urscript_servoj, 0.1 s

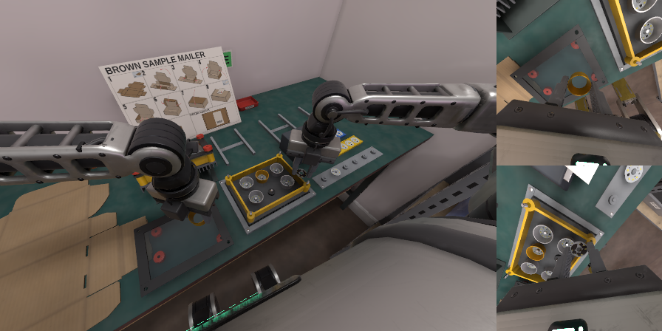R joints 77 76 -87 131 -98 85 -86, 319 -282 93, 0 0 -100, -63 -78 0, 31. L joints 91 19 -99 120 87 -82 63, 300 16 103, 0 0 -100, -62 -78 0, 40. Torso joints 354. Base. Head -23 50. Camera 111 -30 463, 59 -25 -77, -39 -92 0
servoj([1.3518, 1.3284, -1.5162, 2.2839, -1.7109, 1.4854, -1.5046]) # right
rq_move(184) # right
servoj([1.5957, 0.3289, -1.7230, 2.0997, 1.5176, -1.4333, 1.1030]) # left
rq_move(162) # left
set_torso([0.354])
set_base([0.000, 0.000, 0.0000])
set_head([-0.3959, 0.8713])

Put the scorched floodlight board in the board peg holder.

servoj([1.3295, 1.4940, -1.5023, 2.2299, -1.6896, 1.4496, -1.7214]) # right
rq_move(190) # right
rq_move(164) # left
set_base([0.000, 0.000, 0.0005])
